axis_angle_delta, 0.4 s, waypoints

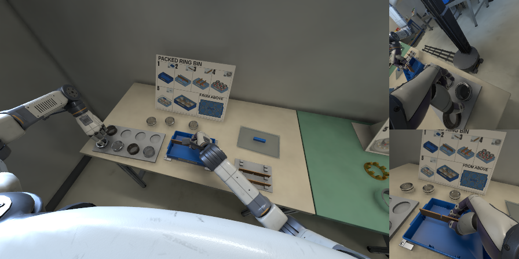R 467 81 60, 10 50 -86, 99 -13 5, 0, tips 15 38 124, 24 52 125, 6 52 125, -10 42 58, -22 41 53. L 426 525 69, 4 6 -100, 58 81 7, 44, tips 15 -7 124, 15 -87 125, 6 -44 74, -10 -40 66, -21 -39 60. Base. Head 9 54. Camera 122 11 672, 58 9 -81, 16 -99 0

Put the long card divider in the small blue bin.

right position: 0.0 -0.1 -1.1; rotation: 0.98 0.20 0.01 1.1; thumb: 0.0 0.6 -0.2; index: -0.1 -0.4 -0.1; middle: 0.0 -0.3 -0.1; ring: 0.0 0.0 0.0; little: 0.1 0.0 0.0
left position: 0.0 0.0 0.0; gripper: 4.4; thumb: 0.0 0.0 0.0; index: 0.0 0.0 0.0; middle: 0.0 0.0 -0.1; ring: 0.0 0.0 0.0; little: 0.1 0.0 0.0
base: 0.0 0.0 0.0
head: -0.1 0.0
